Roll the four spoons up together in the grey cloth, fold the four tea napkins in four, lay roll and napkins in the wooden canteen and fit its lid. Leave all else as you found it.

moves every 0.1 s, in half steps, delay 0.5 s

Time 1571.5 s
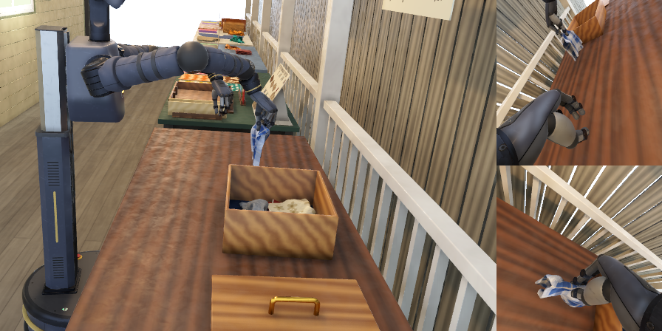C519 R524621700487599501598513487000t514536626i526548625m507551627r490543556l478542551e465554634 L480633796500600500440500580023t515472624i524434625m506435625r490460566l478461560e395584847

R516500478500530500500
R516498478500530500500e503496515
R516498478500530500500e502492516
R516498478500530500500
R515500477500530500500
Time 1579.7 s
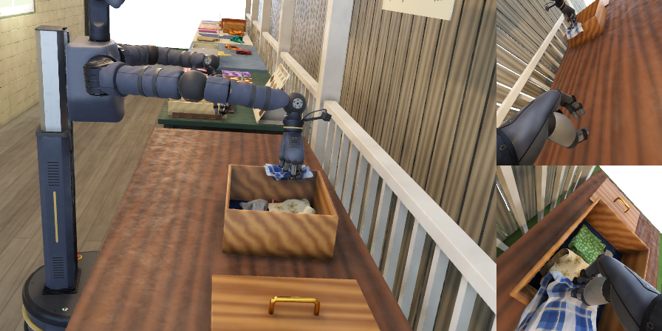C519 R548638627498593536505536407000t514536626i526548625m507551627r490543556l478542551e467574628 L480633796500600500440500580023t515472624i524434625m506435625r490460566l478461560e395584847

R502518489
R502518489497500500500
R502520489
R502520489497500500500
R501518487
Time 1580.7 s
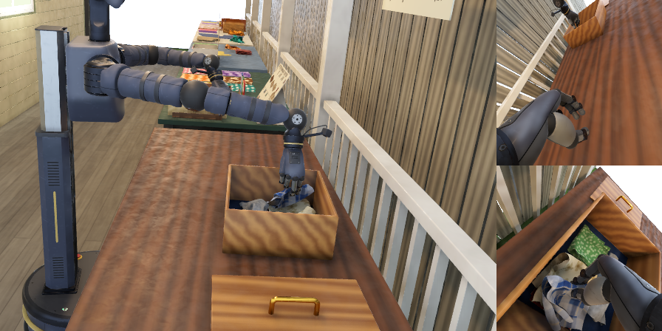C519 R549649620498595532505532405000t514536626i526548625m507551627r490543556l478542551e468582632 L480633796500600500440500580023t515472624i524434625m506435625r490460566l478461560e395584847

R500510480497500500500
R497508482
R497508485498500501500
R498506487497500500500e505518524
R499504491e503520532
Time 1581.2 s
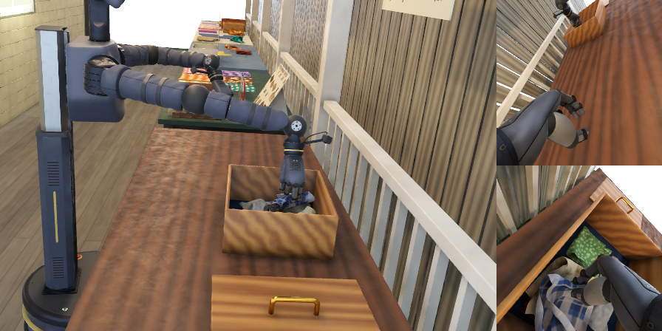C519 R549653615498595530505530405000t514536626i526548625m507551627r490543556l478542551e469587635 L480633796500600500440500580023t515472624i524434625m506435625r490460566l478461560e395584847

Re500514520
hold
R499500498
hold
hold
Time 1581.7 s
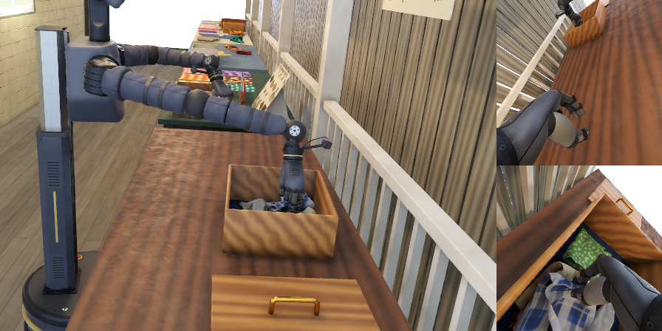C519 R549656611499596528505528404000t514536626i526548625m507551627r490543556l478542551e470591640 L480633796500600500440500580023t515472624i524434625m506435625r490460566l478461560e395584847

hold
hold
hold
R499498496497500500500e495486472
R496500491496500501500e492468444
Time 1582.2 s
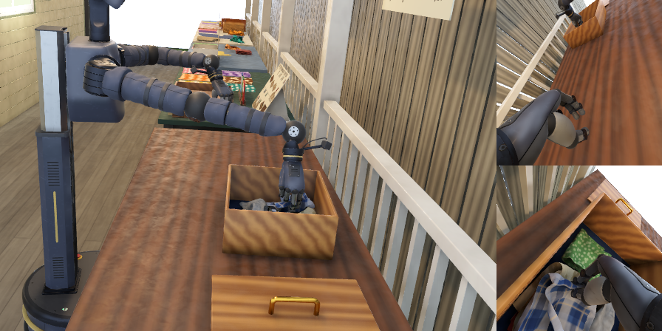C519 R549656610499596528505528404000t514536626i526548625m507551627r490543556l478542551e470593642 L480633796500600500440500580023t515472624i524434625m506435625r490460566l478461560e395585847

R491500484493500500500
R488504484493500500500
R491502491
hold
hold
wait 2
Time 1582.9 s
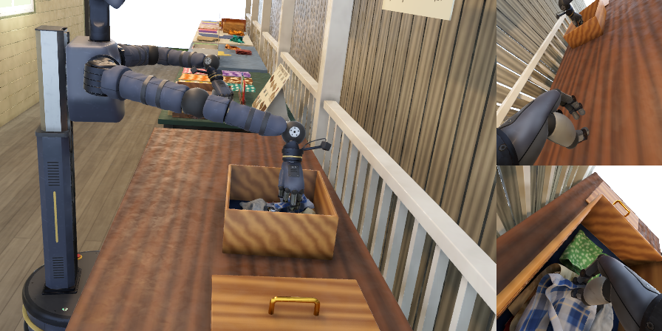C519 R548656608498597525505525403000t514536626i526548625m507551627r490543556l478542551e468588633 L480633796500600500440500580023t515472624i524434625m506435625r490460566l478461560e395584847

R500500500
hold
Rt503527490m498487493
Rt503520493i497496498m499493495r500499502l500499501
Rt502505497i498506500m499504497r500499504l501499503
Rt501495498i499514500m499511498r500497507l501497506
Rt501493499i500516501m499512500r500498508l501498507
Rt501491499i499514499m499510500
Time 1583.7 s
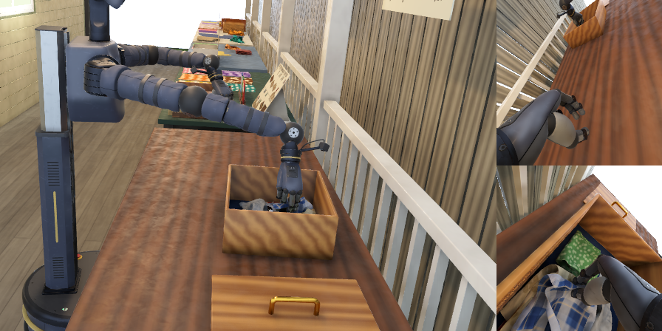C519 R547657607498597523505523403000t514536626i526548625m507551627r490543556l478542551e467586630 L480633796500600500440500580023t515472624i524434625m506435625r490460566l478461560e395585847

Rt500496500i499505500m500504500
Rl500500501
Rm500499500l500500501
hold
hold
hold
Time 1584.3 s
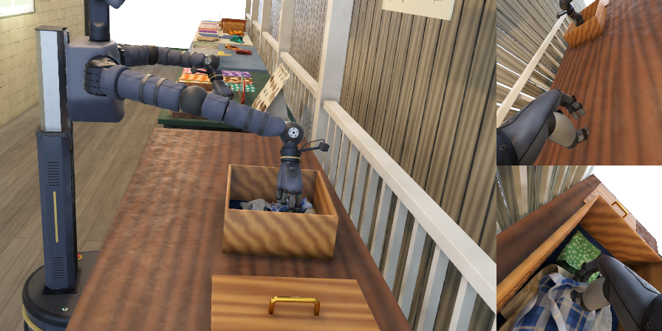C519 R547657607498597523505523403015t515532624i524562626m506562625r490540564l479539558e467586630 L480633796500600500440500580023t515472624i524434625m506435625r490460566l478461560e395585847

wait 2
R499494498497500500500
R499488496
R498480494
R498476494
R498472494499500498500
R497468495497498500500
R495466496497494500500
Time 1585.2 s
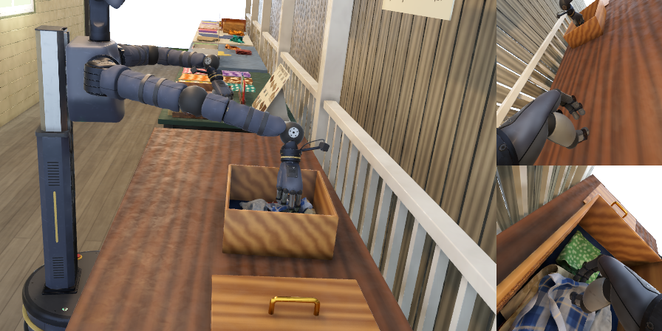C519 R547656607498597522505522403019t515530624i523564625m506564625r490540566l479539560e467585630 L480633796500600500440500580023t515472624i524434625m506435625r490460566l478461560e395585847

R497468502496488498500
R496472508494484499500
R495478511496482501500
R497482512497480500500
R498484514496480498500
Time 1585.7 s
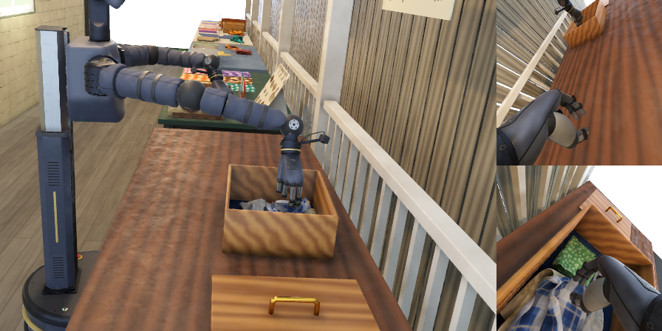C519 R547650605499598521506521402019t515530624i523564625m506564625r490540566l479539560e466580626 L480633796500600500440500580023t515472624i524434625m506435625r490460566l478461560e395585847

R495486513496480498500
R495486513497480500500
R496486515497480500500
R496488515496480498500
R495488513496480498500
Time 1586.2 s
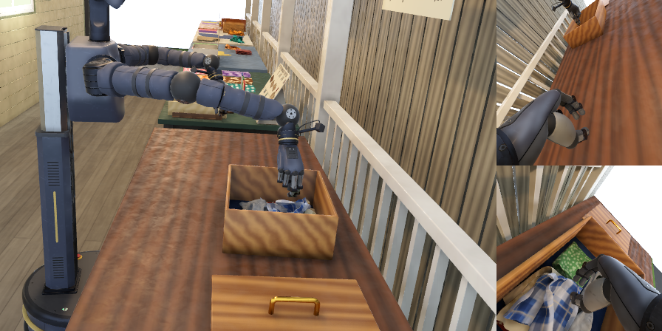C519 R545642607497599517521517404019t515530624i523564625m506564625r490540566l479539560e462573619 L480633796500600500440500580023t515472624i524434625m506435625r490460566l478461560e395585847

R495486513497480500500
R497488512497482500500e492502486
R498490511497486500500e491506487
R499494506497492500500
hold
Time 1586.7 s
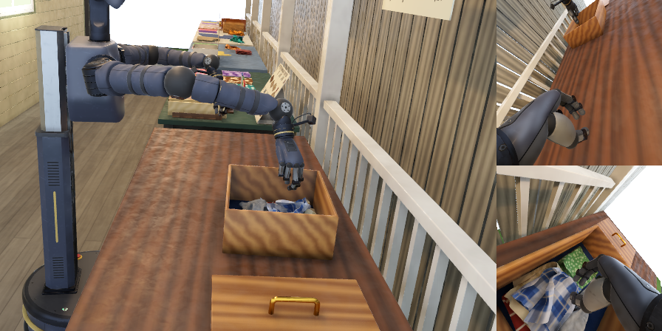C519 R544638611496599512540513409019t515530624i523564625m506564625r490540566l479539560e458569613 L480633796500600500440500580023t515472624i524434625m506435625r490460566l478461560e395585847

hold
hold
R498502501500494500500
R497502502500486497500
R498502504499482496500
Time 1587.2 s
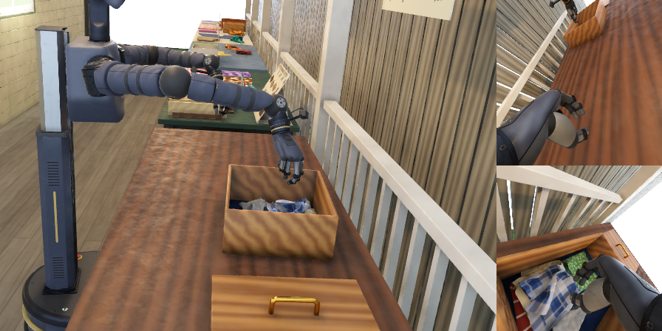C519 R543636614495600508553510415019t515530624i523564625m506564625r490540566l479539560e456569610 L480633796500600500440500580023t515472624i524434625m506435625r490460566l478461560e395585847

R498504504499478496500
R496506505499474496500
R496506505499470496500
R497506507500470493500
R497506507500470493500
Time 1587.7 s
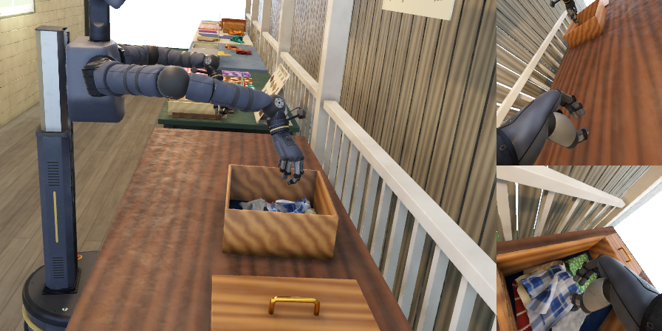C519 R543636614495600508557509418019t515530624i523564625m506564625r490540566l479539560e455569608 L480633796500600500440500580023t515472624i524434625m506435625r490460566l478461560e395585847

R496506505499470496500
R496506505499470496500e483500483
R496506505500470493500
R496504505500470493500
R496506505499470496500
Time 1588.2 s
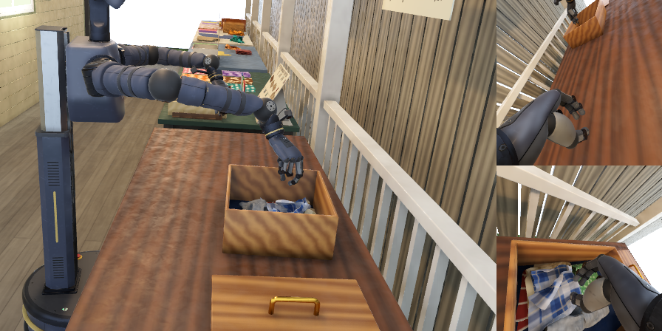C519 R543637616499600506578504438019t515530624i523564625m506564625r490540566l479539560e450570602 L480633796500600500440500580023t515472624i524434625m506435625r490460566l478461560e395585847

R498506504499470496500
R499506506500470493500
R497506507500470493500
R496506505498470494500
R496504505499472496500
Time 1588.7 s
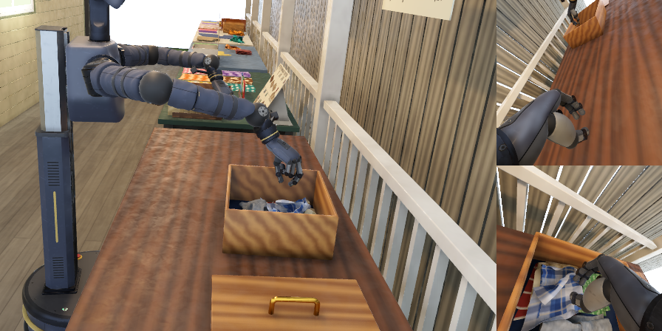C519 R542639617503600505592500460019t515530624i523564625m506564625r490540566l479539560e444571597 L480633796500600500440500580023t515472624i524434625m506435625r490460566l478461560e395585847

R496504505499470496500
R496506505501470494500
R496508505501470494500
R497506507498470494500
R499506506498470494500
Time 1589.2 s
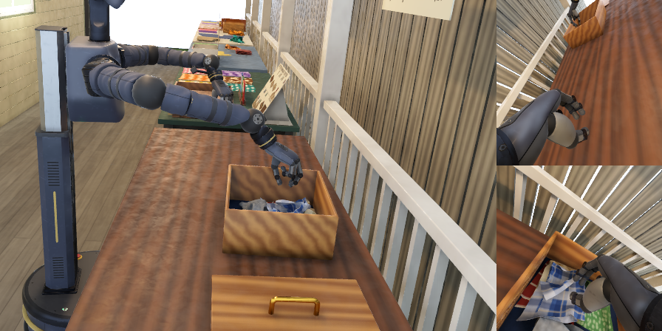C519 R542641619507600505599494491019t515530624i523564625m506564625r490540566l479539560e441574594 L480633796500600500440500580023t515472624i524434625m506435625r490460566l478461560e395585847

R498504504498470494500
R496506505500470493500
R496508505500470493500
R496512505498468494500e508514504
R497514507499470496500
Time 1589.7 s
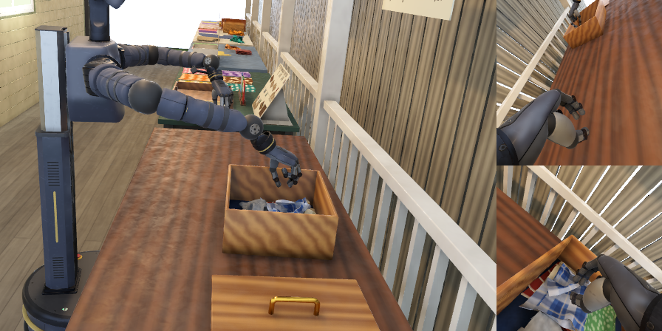C519 R541642620510599506598489517019t515530624i523564625m506564625r490540566l479539560e438577592 L480633796500600500440500580023t515472624i524434625m506435625r490460566l478461560e395585847

R499520508501474494500
R499526508501478494500
R500528507502484496500
R502530506502488496500
R502530506500492497500
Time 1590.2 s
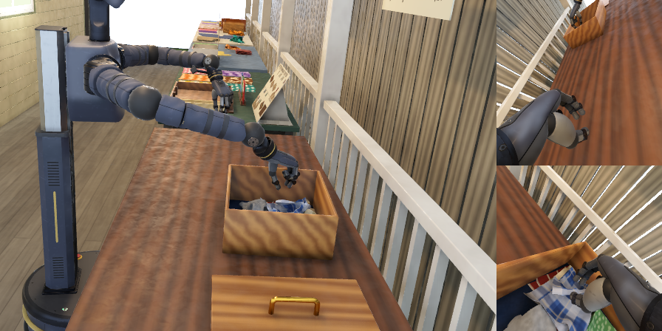C519 R540645622514599509587483547019t515530624i523564625m506564625r490540566l479539560e438581592 L480632796500600500440500580023t515472624i524434625m506435625r490460566l478461560e395584847

R502530506500496500500
R502526503500498500500
R502522503
R502516503
R501512502
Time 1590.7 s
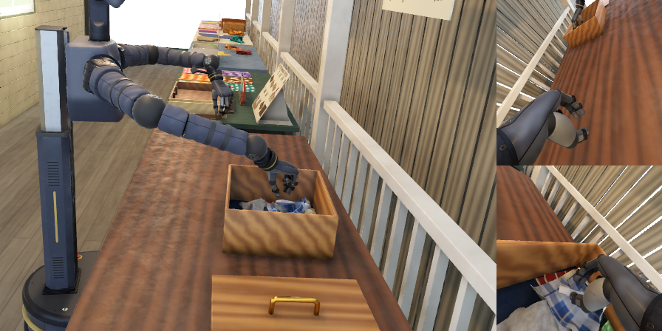C519 R541652624516598513577479561019t515530624i523564625m506564625r490540566l479539560e441587594 L480633796500600500440500580023t515472624i524434625m506435625r490460566l478461560e395584847

R500506500
R500502500
hold
hold
hold
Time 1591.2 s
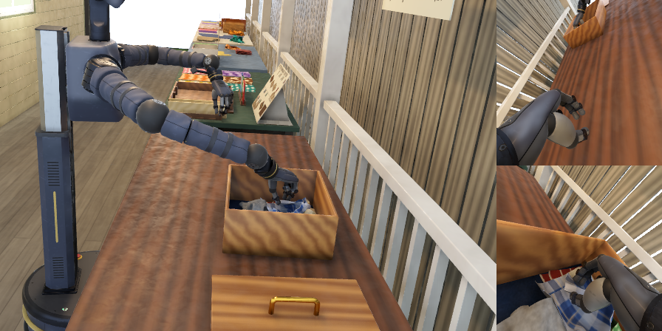C519 R541658625516598513576479562019t515530624i523564625m506564625r490540566l479539560e443591596 L480633796500600500440500580023t515472624i524434625m506435625r490460566l478461560e395584847

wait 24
Rt500502500i500497500m500498500
Rt500504500i500496500m500496500
Ri500496500
Rt500504500i500495500m500496500
Rt500503500i500495500m500496500
Rt500503500i500495500m500496500
Rt500503500i500495500m500496500
Rt500504500i500495500m500496500
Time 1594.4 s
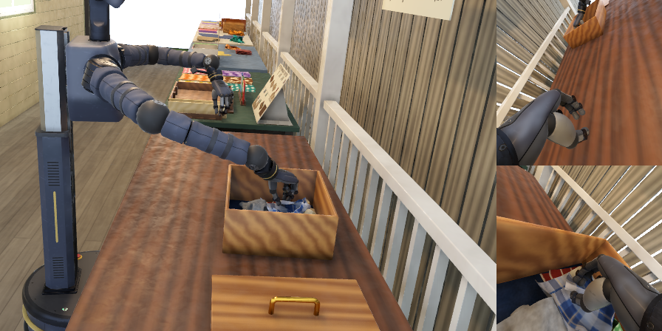C519 R541659625516598513576479562016t515531624i523562625m506562625r490540566l479539560e443591596 L480633796500600500440500580023t515472624i524434625m506435625r490460566l478461560e395584847

Ri500495500m500496500
Rt500504500i500494499m500496500
Rt500504500i500494499m500495500
Rt500505500m500495500
Rt500507500m500494500
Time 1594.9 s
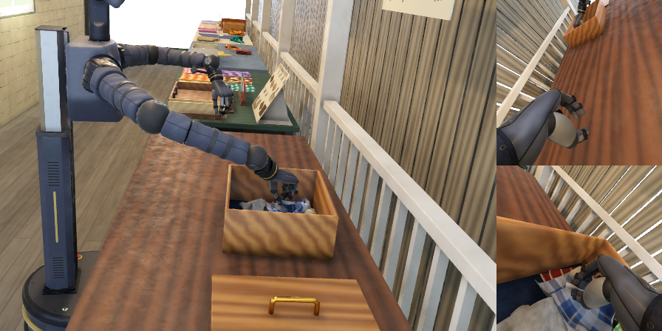C519 R541659625516598513576479562003t515537624i523554626m506556625r490540566l479539560e443591596 L480633796500600500440500580023t515472624i524434625m506435625r490460566l478461560e395584847

Rt500506499i499498499m500498499
Rt501511496i498495498m500495497r500500499l500500499
Rt501517494i497492497m499492495r500500497l500500497
Rt501519493i497490496m499490495l501500497
Rr500500497
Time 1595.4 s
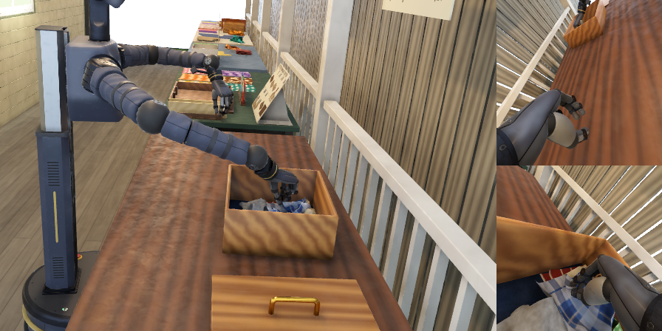C519 R541659625516598513576479562000t515538626i525550626m506551626r490540566l479539560e443591596 L480633796500600500440500580023t515472624i524434625m506435625r490460566l478461560e395584847

Rr500500497l501501497
Rm499491495
Rr500500497
Rr500500497l500500498
Rl500500498
Rr500501498l500500498
Rl500501498
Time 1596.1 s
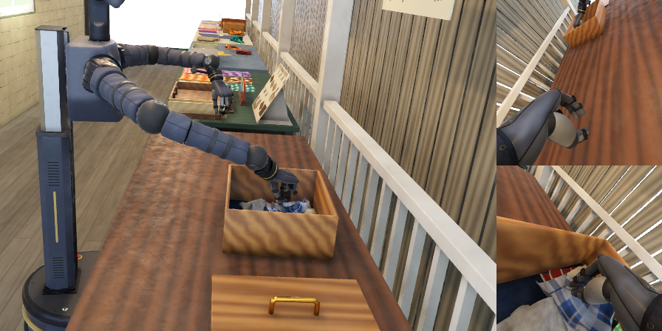C519 R541659625516598513576479562000t515539625i525549625m506550626r490540561l479540555e443591596 L480633796500600500440500580023t515472624i524434625m506435625r490460566l478461560e395584847

Rr499501499
Rr499501499
Rl500501499
Rr500501499
Rr500501499
Rr500502499
R500498500
R506490501500506500500
R510480503500514500500
R513474505500520500500
R516474506500522500500e504468499
R519478506500524500500
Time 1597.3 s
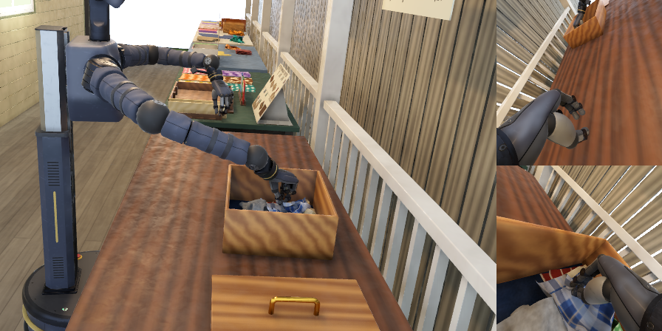C519 R541659625516598513576479562000t515539625i525549625m506550626r490543556l478542551e443591596 L480633796500600500440500580023t515472624i524434625m506435625r490460566l478461560e395584847

R522482506500524500500
R520486508500520500500
R517488507500518500500
hold
R503498500
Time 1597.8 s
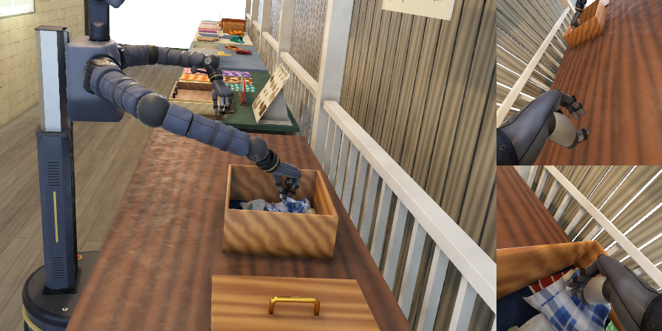C519 R545653626518598511585479549000t515539625i525549625m506550626r490543556l478542551e443587596 L480633796500600500440500580023t515472624i524434625m506435625r490460566l478461560e395584847

hold
hold
hold
R508502504499510498500
R515504507499520498500
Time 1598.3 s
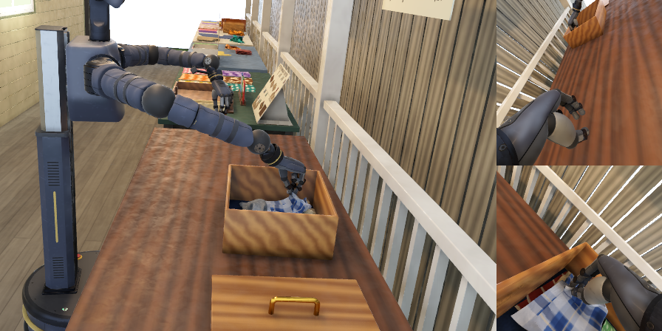C519 R549650628519598508591479536000t515539625i525549625m506550626r490543556l478542551e446580598 L480633796500600500440500580023t515472624i524434625m506435625r490460566l478461560e395584847

R519504509500522497500e521474522
R520506508500522497500e520476525
R517510507500524497500e522488524
R519512509500522497500e514508517
R517514507500520497500
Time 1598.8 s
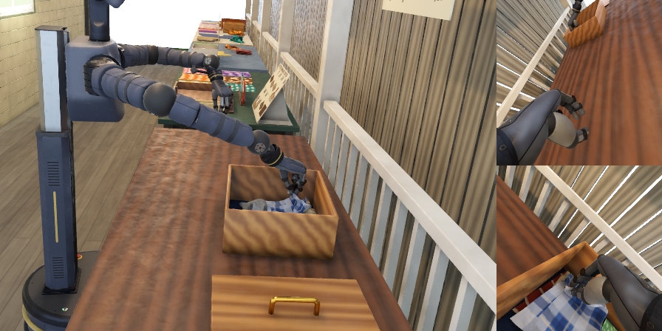C519 R551651628520598507593479531000t515539625i525549625m506550626r490543556l478542551e447580599 L480633796500600500440500580023t515472624i524434625m506435625r490460566l478461560e395584847

R515512504500518497500
R508506501
hold
hold
R500500500
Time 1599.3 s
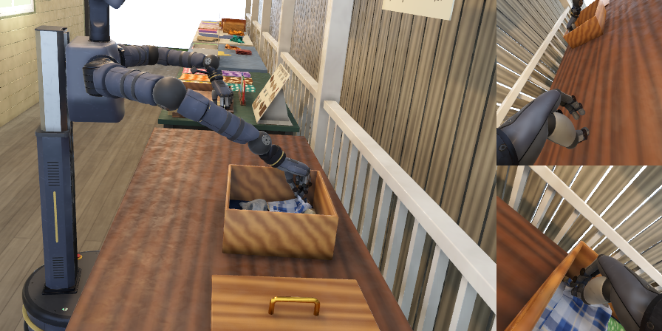C519 R555653630523597503596477513000t515539625i525549625m506550626r490543556l478542551e453576605 L480633796500600500440500580023t515472624i524434625m506435625r490460566l478461560e395585847

hold
Rt501513496i498497499m499496497r500499502l500499501
Rt500501498i500506500m500505499r500499504l501498505
Rt500494499i500512501m500511499r500496507l501498508
Rt500491499i500512500m500512500r500498508
Ri499510500m500509500
Rt500496500i499504499m500503500l500500502
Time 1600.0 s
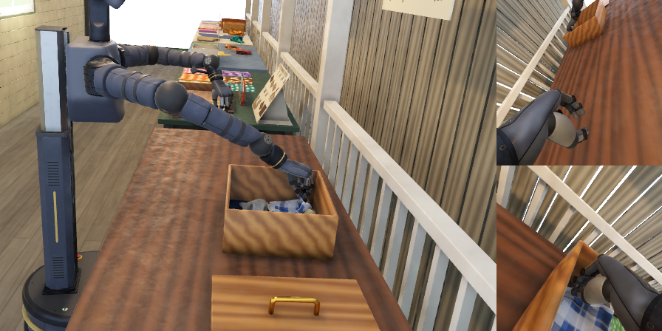C519 R557655630524597501597476506000t515539625i525549625m506550626r490543556l478542551e454579606 L480633796500600500440500580023t515472624i524434625m506435625r490460566l478461560e395585847

Ri499501500
Rr500500501
hold
hold
hold
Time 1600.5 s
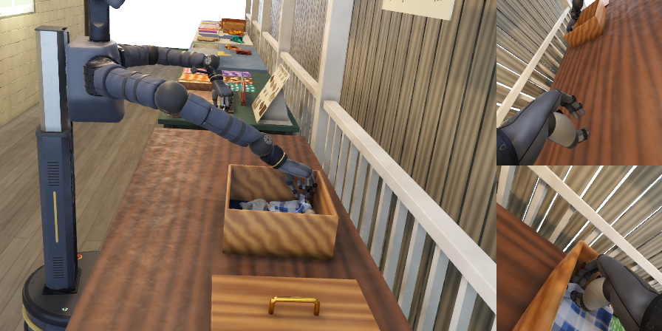C519 R557655631524597501597476506016t515531624i524562626m506563625r490540565l479540559e454579606 L480633796500600500440500580023t515472624i524434625m506435625r490460566l478461560e395585847

R499484498e493500490
R497466495500496500500e487496485
R491450491500492500500e483482480
R486438488501488502500e476466477
R481432484500482503500e471466474
R477432482498476504500
R477434482500476503500
R478442484500478503500
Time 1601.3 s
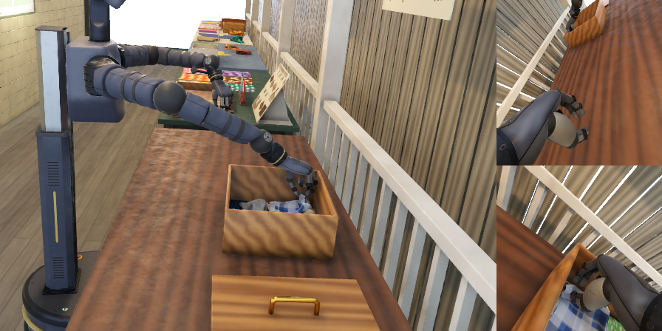C519 R557652630524597501597476507016t515531624i523562626m506562625r490540566l479539560e452579604 L480633796500600500440500580023t515472624i524434625m506435625r490460566l478461560e395585847

R483458487500484503500
R491472491500490503500
R495486496
R499496498
hold
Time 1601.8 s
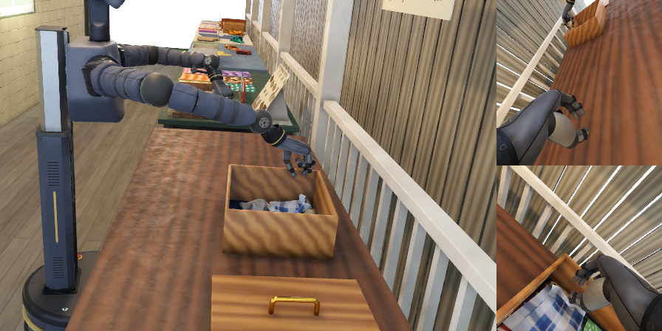C519 R552633626522597505595478523016t515531624i523562626m506562625r490540566l479539560e444573597 L480633796500600500440500580023t515472624i524434625m506435625r490460566l478461560e395585847

hold
R487496507500498500500 L501490494499500498500
R473490514 L502478486498500497500
R460482519500498503500 L504464478495498496500
R449476524499496506500 L505454472494496495500
R448476527499496506500 L506454471494496495500
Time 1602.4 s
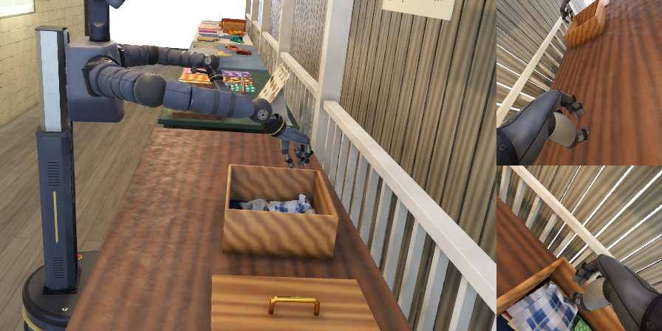C519 R549627624520598506593479531016t515531624i523562626m506562625r490540566l479539560e441573594 L480633796500600500440500580023t515472624i524434625m506435625r490460566l478461560e395585847

R453480524498496504500 L506460474495498496500
R466486517 L506468481495498496500
R477490512500498503500 L503480488
R487494507 L501490494
hold
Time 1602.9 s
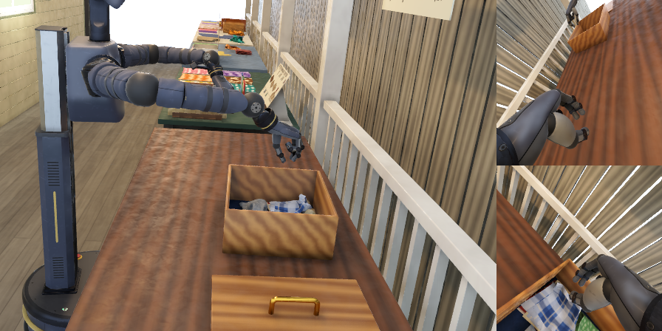C519 R541623628518598506592481534016t515531624i523562626m506562625r490540566l479539560e436571590 L481625791503600497438504579023t515472624i524434625m506435625r490460566l478461560e396583847

L500500500
hold
R497500502
R478498514500500503500
R456498524e480498490
